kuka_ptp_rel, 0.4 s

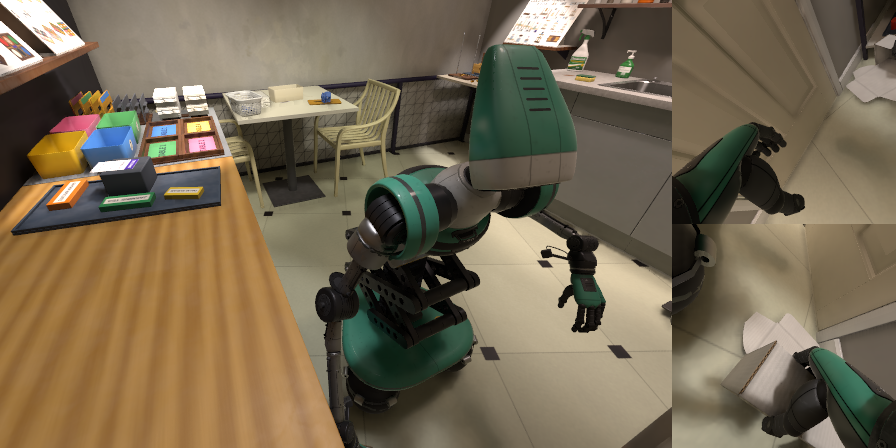R joints 13 24 1 55 69 -36 -103, 333 -392 160, -5 -28 -96, 59 76 -25, 62, tips 17 4 125, 21 80 125, 4 81 125, -12 81 122, -28 91 108. L joints -27 35 31 141 58 -57 -24, 381 301 535, 0 1 -100, -87 50 0, 73, tips 15 -3 125, 21 -90 126, 4 -90 126, -13 -91 122, -27 -92 108. Torso joints 23. Base. Camera 621 -601 1291, -74 37 -57, 44 90 0

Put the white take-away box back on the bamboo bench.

R: PTP_REL {A1 -12.95, A2 0.79, A3 1.90, A4 23.24, A5 -12.71, A6 -3.00, A7 18.82}
R: GRIP(46.8)
R: SET_thumb({thumb_x -1.8, thumb_y 0.5, thumb_z 0.1})
R: SET_little({little_x -0.3, little_y 1.7, little_z -0.6})
